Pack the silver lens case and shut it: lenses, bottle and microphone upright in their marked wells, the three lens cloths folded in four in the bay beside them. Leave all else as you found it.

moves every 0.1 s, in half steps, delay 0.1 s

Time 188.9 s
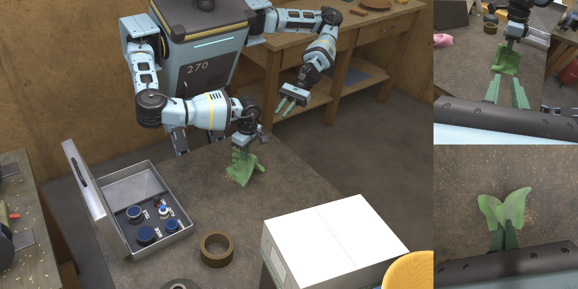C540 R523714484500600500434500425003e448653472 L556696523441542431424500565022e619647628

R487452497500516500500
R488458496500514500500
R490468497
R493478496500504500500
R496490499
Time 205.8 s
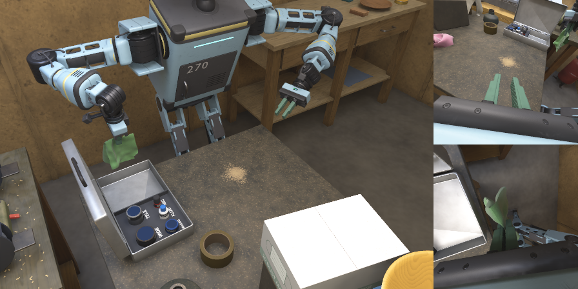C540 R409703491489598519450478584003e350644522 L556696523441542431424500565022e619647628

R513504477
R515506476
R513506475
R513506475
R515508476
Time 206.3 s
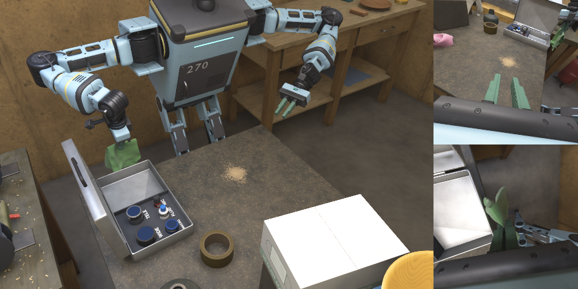C540 R412705485489598519450478584003e353643515 L556696523441542431424500565022e619647628

R515510476
R513510475
R512512476
R513514477498500499500
R513514477
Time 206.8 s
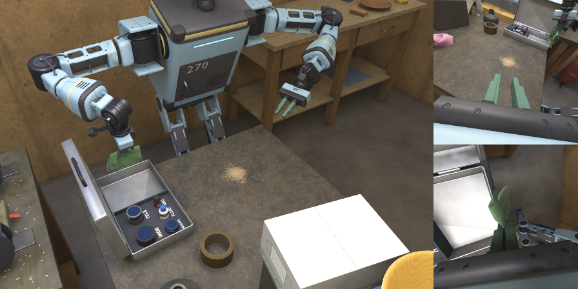C540 R416707478489598519450478584003e357642508 L556696523441542431424500565022e619647628

R512514479
R512518482
R512520482
R512518482
R511518480
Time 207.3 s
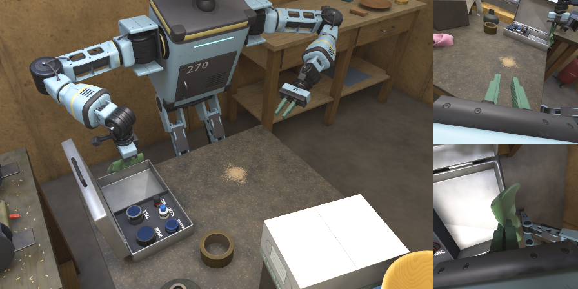C540 R420712472489598518450479584003e361642502 L556696523441542431424500565022e619647628

R512518479
R512518479
R512518479
R514518480
R514518480e521496478
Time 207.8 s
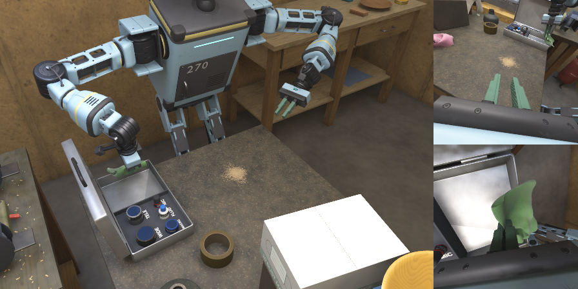C540 R423717467489598518450479584003e366643497 L556696523441542431424500565022e619647628

R512516479
R512516479
R512518482
R512516479
R513514477
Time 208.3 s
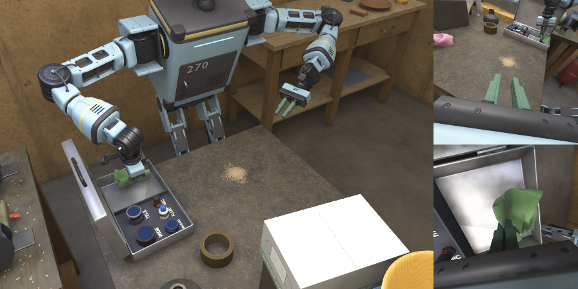C540 R426722461489598518450479584003e371643491 L556696523441542431424500565022e619647628

R513514477
R513514477
R513512477
R512510479
R512508482
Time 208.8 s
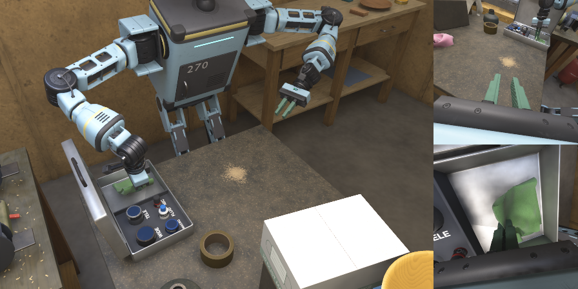C540 R430725455489598518450479584003e377644486 L556696523441542431424500565022e619647628

R510506485
R506504489
R504502495
hold
R500500500
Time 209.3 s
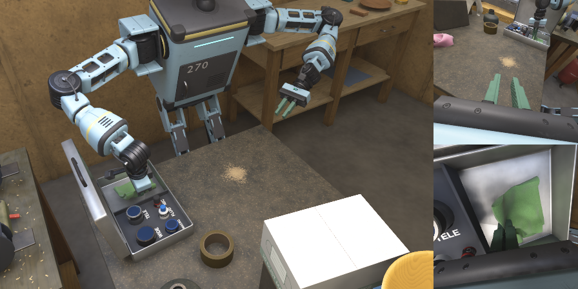C540 R432727451489598518450479584003e381645484 L556696523441542431424500565022e619647628

hold
R500500500500500500529
hold
hold
hold
hold
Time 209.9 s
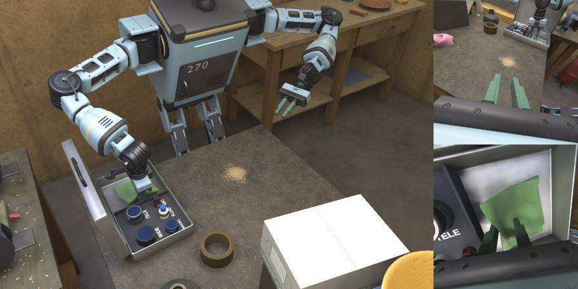C540 R432727451489598518450479584032e381645484 L556696523441542431424500565022e619647628

hold
hold
R504494495
R506488489
R509478486
R509470486e508484494
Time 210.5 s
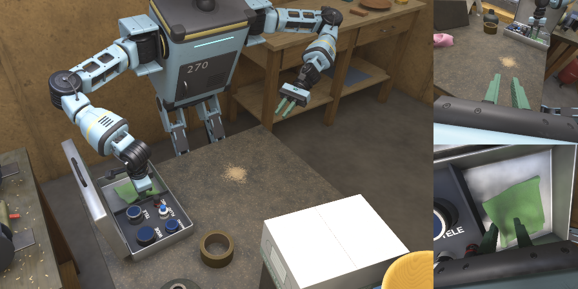C540 R433725450490598518450479584032e381644483 L556696523441542431424500565022e619647628

R507460488499500502500
R505456491
R500454497498496499500
R499454502497492497500
R498454506494488495500
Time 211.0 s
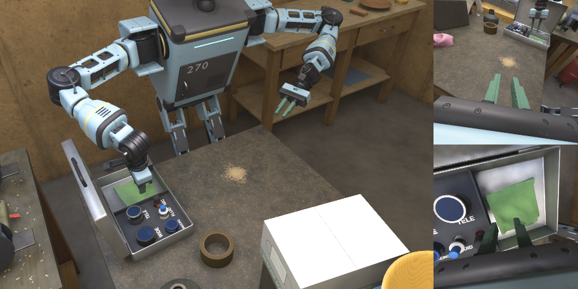C540 R434714448490598517448480583032e381641483 L556696523441542431424500565022e619647628

R496452507491484492500
R494454511489480491500
R494456511488480490500
R491458514489482491500
R492458516492484491500
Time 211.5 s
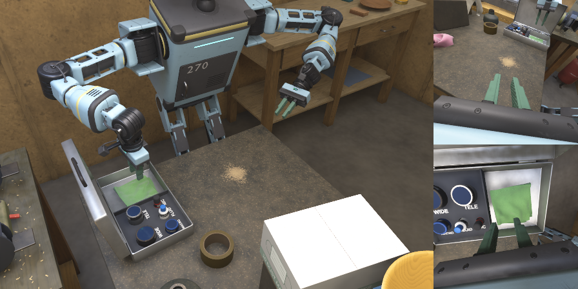C540 R433701450495600505434493575032e373639490 L556696523441542431424500565022e619647628

R492462519494486492500
R492466519495490496500
R493476515
R497484510
R498492506500500500500
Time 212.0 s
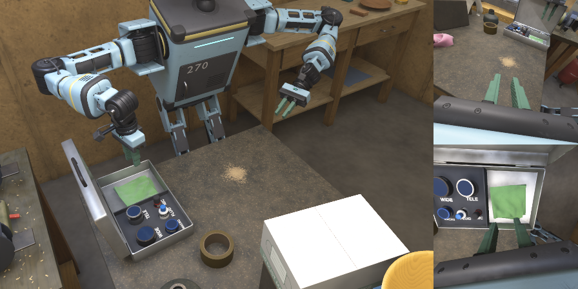C540 R431692455499600500427499569032e366639496 L556696523441542431424500565022e619647628

hold
hold
R500500500
R502500501501500498500 L500500500500500500518
R507498504503502497500 L502498504499506494500
R512494507504504493500 L504494508499512492500
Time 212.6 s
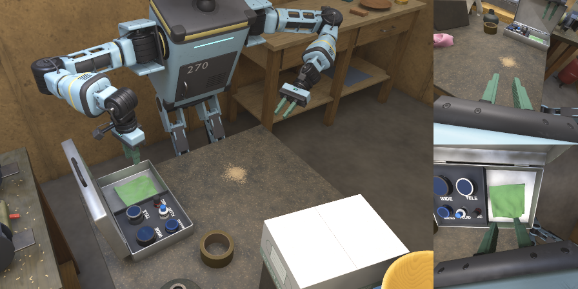C540 R431691456500600501427500569032e366639497 L556696523441543432425500566035e619647628

R521492512505504491500 L505490509499516489500
R527490517506506489500 L507490513499518486500
R533488519507506488500 L509488518500518484500
R536488522507506488500 L509486518500520484500
R536490522507506488500 L508486519498522483500
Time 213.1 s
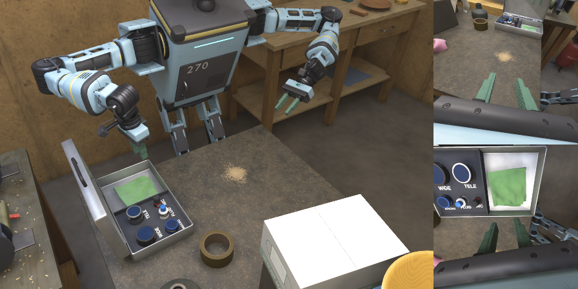C540 R438689460510599506431503572032e366638496 L558693527436550441437510577040e619645629

R538490520509508486500 L509488520498522483500
R538492520510508485500 L510488519500524482500
R538494520508508484500 L510488519500526482500
R538496520508508484500 L508488519499526479500
R539498519511508483500e500496497 L508488519498528477500
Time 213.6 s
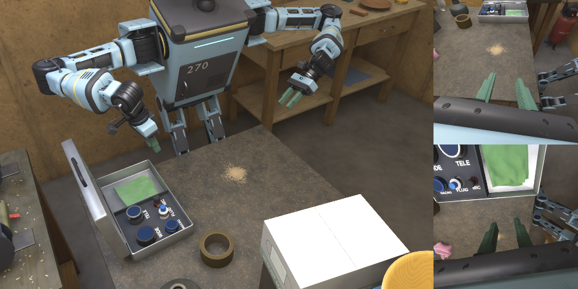C540 R448686466524596512437506577032e367638495 L561690532434560455458520589040e618643630

R539500519511508483500e501494498 L509488520499528479500
R540500517510510482500 L510490519499528479500
R539502519510510482500 L509490520498530477500
R540502517510510482500 L509490520499530476500
R540500517510510482500 L509490520499530476500
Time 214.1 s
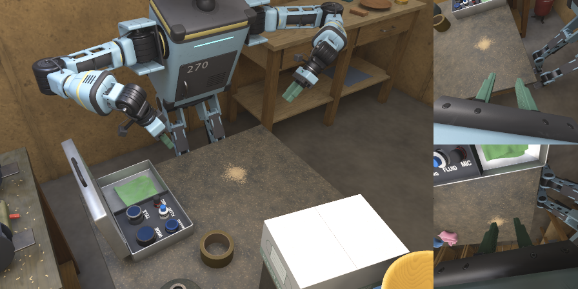C540 R459687471540590518445508583032e368638495 L564687538438573471489528595040e619640628

R540502517511510480500 L510490519498530477500
R540502517511510480500 L509490520498530477500
R540502517511510483500 L509492520499530476500e502482488
R540502517510510482500 L509492520499530476500e500480484
R540502517510508482500 L510490519501528477500e500480487
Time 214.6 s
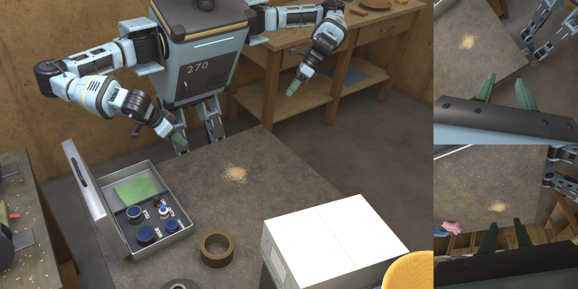C540 R470687475557579522454508589032e369639494 L567684543450586486523529593040e619636625

R540500517510508482500 L511490522499528479500e499484492
R542504518511510483500 L511494522499528479500
R540504517510510482500 L511492522498528477500
R540504517510508482500 L511492522498528477500
R539504519510508485500e512500489 L509492520499526479500
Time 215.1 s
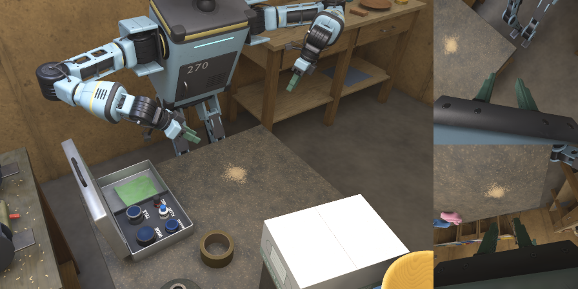C540 R482688480571566523463506593032e370641492 L570682549467594495552522582040e619632623

R540506517510508485500 L509492520499526479500
R540506517508508484500 L511492522500526482500
R539508519507508485500 L511494522500524482500
R540506517509508486500 L511494522500522482500
R539506516507508488500 L511494522498520483500
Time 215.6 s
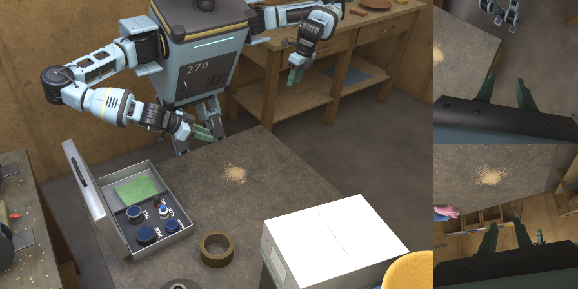C540 R493689485581554523471503596032e374642488 L573680555485599500574511567040e619630623

R537506515506506489500 L510494519499518486500
R533506514506506489500 L509496518500518487500
R525506510506506489500 L507496513500516487500
R516504508505504491500 L505498509499514489500
R507502504502502494500 L503498505
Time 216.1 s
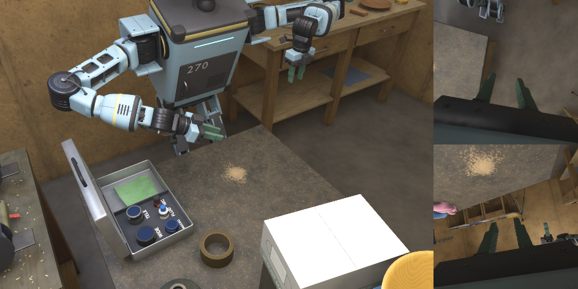C540 R502691488587544521477500597032e380646485 L575678559498600500585501553040e618629624

hold
L500500500
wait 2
B500503500
B500509500
B500515500
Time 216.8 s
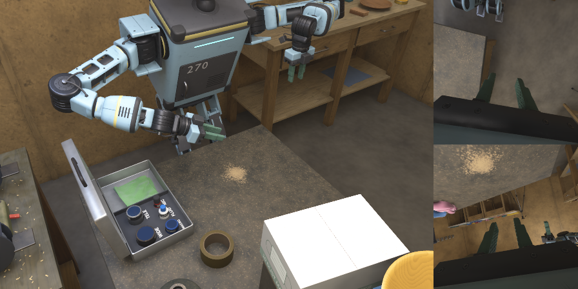C540 R502691489588542521477500597032e380647485 L575678560500600500586500552040e619629625

L505502504500500500500 B500521500
B500526500
B500529500
B500532500
B500534500
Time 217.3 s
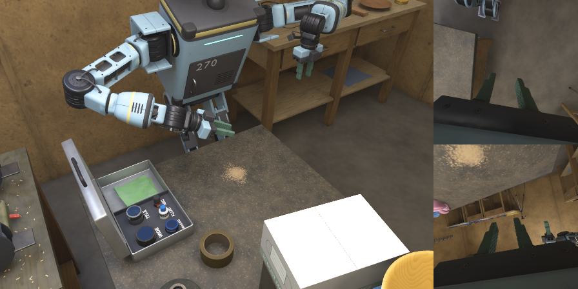C540 R513691495588542521477500597032e391647491 L586678566500600500586500552040e629629631

B500535500
B500534500
B500532500
B500530500
B500526500
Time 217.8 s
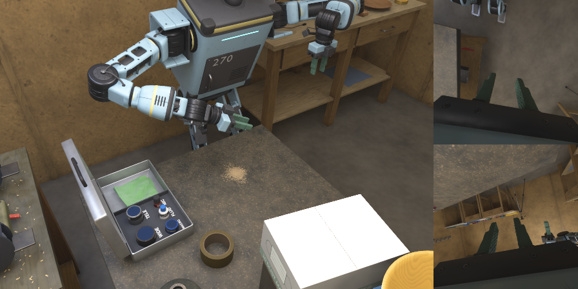C540 R529691505588542521477500597032e407647500 L602678576500600500586500552040e645629641

R500500500 B500522500
B500516500
B500510500
L497498497 B500505499
B500502497
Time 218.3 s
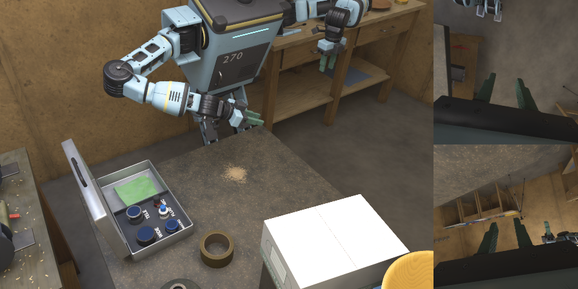C540 R538691510588542521477500597032e416647506 L611678582500600500586500552040e654629646

B500503492
B500507485
B500511478
B500514472
B501517466
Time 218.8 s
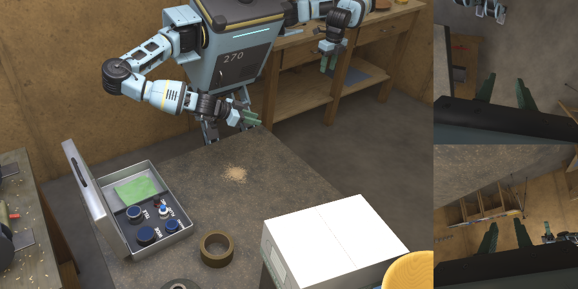C540 R536691510589542517481500598032e414647512 L612678579500600500588500548040e658629641

B501519460
B501522454
B501524449
B501526444
B502529440
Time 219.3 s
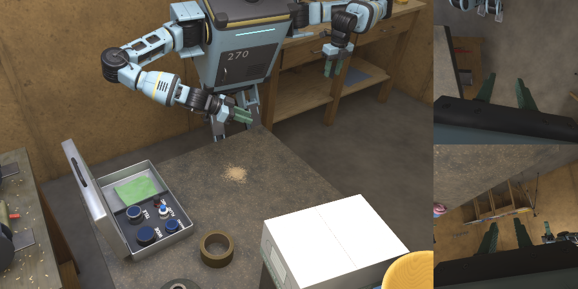C540 R527691513591542500500500600032e407647540 L614678567500600500595500531040e672629617

B502531436
B502532432
B502534428
B502536424
B503537422
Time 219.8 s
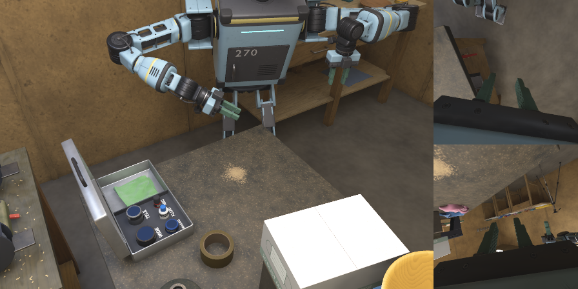C540 R517691519588542480522500597032e406647569 L614678551500600500600500509040e681629590

B503537421
B503538419
B503539418
B503539418
B503539418
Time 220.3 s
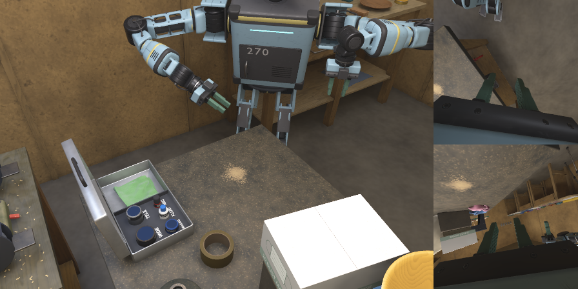C540 R506691530578542454551500586032e415647611 L608678531500600500598500478040e684629547

B503538418
B503538419
B503537422
B502536424
B502535426
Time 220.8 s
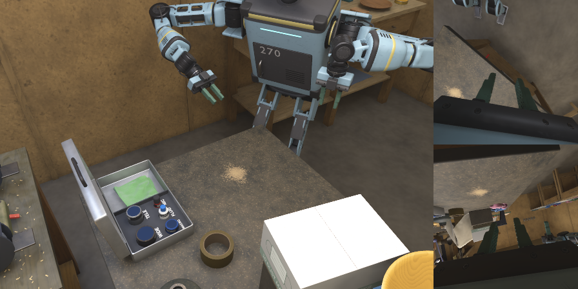C540 R498691543560542432575500566032e437647648 L596678513500600500586500449040e673629506

B502533429
B502532432
B502530437
B502528442
B501525447
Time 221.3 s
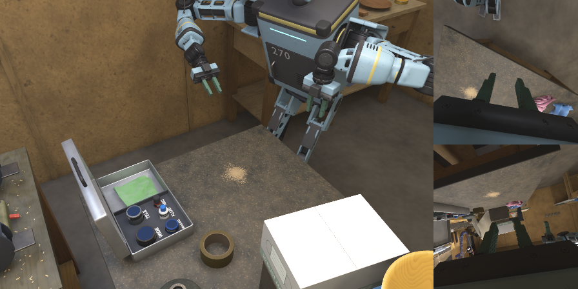C540 R496691556540542419590500544032e464647674 L582678501500600500570500428040e654629474

B501523451
B501520456
B500518462
B500515469
B500512475
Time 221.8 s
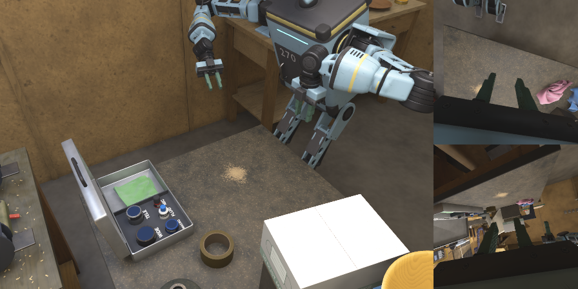C540 R496691565525542413596500528032e486647687 L571678496500600500556500417040e637629456

B500509481
B500506488
B500503494
B500502499
B500504500
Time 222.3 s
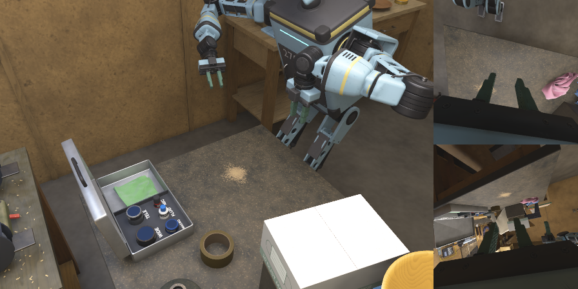C540 R496691568520542411598500521032e494647691 L567678494500600500551500414040e631629450

B500508500
B500512500
B500516500
B500519500
B500522500
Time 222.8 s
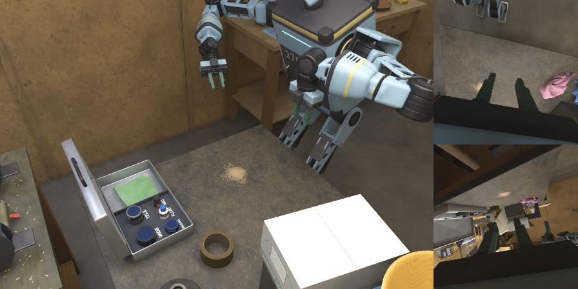C540 R499691564520542411598500522032e496647686 L569678490500600500551500414040e633629446

B500525500
B500528500
B500531500
B500533500
B500534500
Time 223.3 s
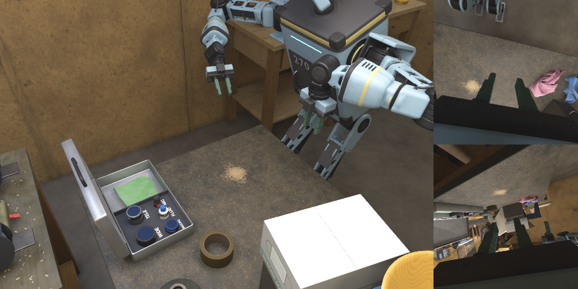C540 R506691552520542411598500522032e504647674 L577678478500600500551500414040e640629434

B500535500
B500537500
B500538500
B500538500
B500538500
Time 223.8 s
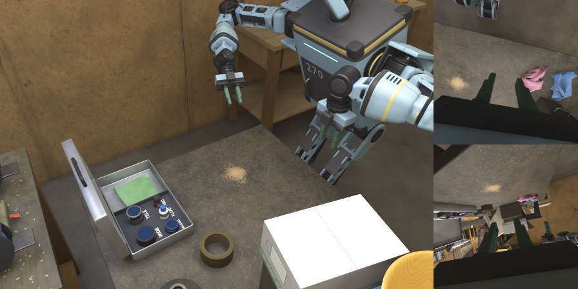C540 R516691535520542411598500522032e514647657 L587678461500600500551500414040e650629417

B500538500
B500537500
B500535500
B500534500
L499500502 B500532500
